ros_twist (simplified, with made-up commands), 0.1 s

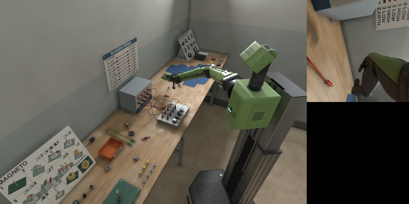R 329 -819 105, -24 -73 -64, 86 -47 21, 13, tips 17 27 106, 17 67 108, 6 44 74, -10 40 66. Base. Camera 645 751 1059, -9 -79 -61, -99 12 -1

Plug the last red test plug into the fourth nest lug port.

twist: {linear: {x: -0.068, y: -0.054, z: -0.071}, angular: {x: -0.05, y: 0.50, z: 0.35}}
gripper: {position: 0.013}
thumb: {thumb_x: 0.000, thumb_y: 0.000, thumb_z: 0.000}
index: {index_x: 0.000, index_y: 0.000, index_z: 0.000}
middle: {middle_x: 0.000, middle_y: 0.000, middle_z: 0.000}
ring: {ring_x: 0.000, ring_y: 0.000, ring_z: 0.000}
cmd_vel: {linear: {x: 0.000, y: 0.000}, angular: {z: 0.00}}
